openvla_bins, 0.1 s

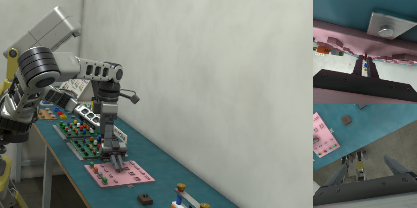R -166 103 1232, -12 96 24, 26 26 -93, 110. L -159 272 1628, 33 71 -62, 89 0 46, 14. Base. Camera 695, 12 -96 -24

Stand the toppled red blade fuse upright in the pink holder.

128 128 128 128 128 128 255 128 128 128 128 128 128 32 128 128 128
